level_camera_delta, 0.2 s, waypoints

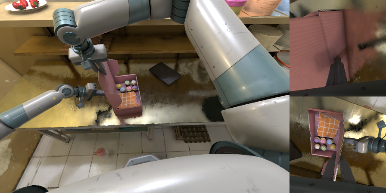R -219 377 420, -3 94 34, -98 4 -19, 16. L -237 593 445, 68 62 39, -63 76 -12, 0. Base. Head -12 54. Camera 661, 0 81 58, 100 0 0

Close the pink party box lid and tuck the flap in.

R497500519500500500500 L500500500500500500501
